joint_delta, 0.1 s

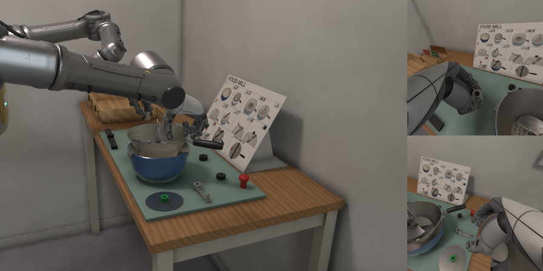R joints 52 105 -63 106 -59 33 -168, 551 -397 238, 0 43 -90, 100 -1 0, 45, tips 14 20 134, 26 81 135, 7 81 136, -11 43 71. L joints 96 35 -83 114 -126 96 -26, 563 -12 180, 33 -32 -89, -71 -70 -1, 15, tips 16 -35 134, 25 -67 135, 6 -65 135, -11 -45 61. Torso joints 743. Base. Camera 220 -1248 560, 40 85 -34, 91 -41 4

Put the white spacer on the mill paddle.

R500500500500500500500501t500500500r500500500 L533458527454535519488485t500487496i499507498m500505498r500499500 B500500500
